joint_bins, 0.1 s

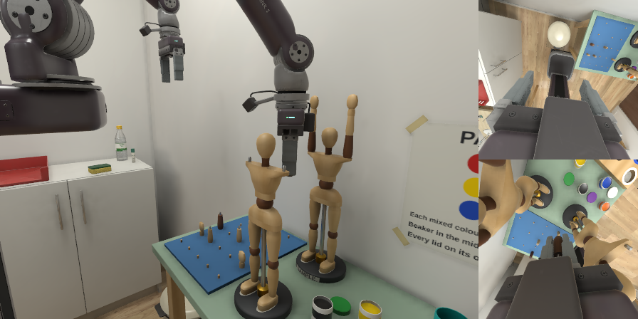R joints 30 28 46 70 0 36 19, 429 -405 269, 0 0 -100, -75 -66 0, 18. L joints -14 11 5 109 0 56 14, 401 103 490, 0 0 -100, 0 -100 0, 94. Torso joints 855. Base. Camera 24 -757 400, 60 77 -21, 79 -61 0

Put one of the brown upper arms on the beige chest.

135 118 127 134 129 132 127 0 128 128 128 128 128 128 128 255 128 128 128 128
